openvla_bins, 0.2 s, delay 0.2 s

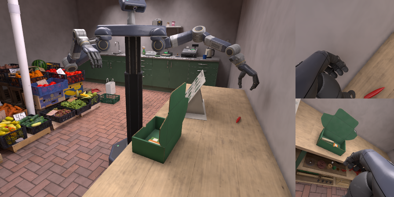R -321 -202 1008, 11 97 23, 71 8 -70, 76, tips 15 1 124, 21 92 126, 4 92 125, -12 93 122, -27 94 107. L 598 -70 982, -1 94 34, -76 -23 61, 43, tips 15 -18 124, 21 -76 126, 4 -76 125, -13 -76 121, -27 -79 109. Base. Camera 503, 1 -94 -34

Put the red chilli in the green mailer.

128 128 128 128 128 128 201 128 128 128 128 128 128 128 128 128 128 128 128 128 128 128 129 152 139 128 126 127 114 128 128 128 128 128 128 128 128 128 128 128 128 128 128 128 128 128 128
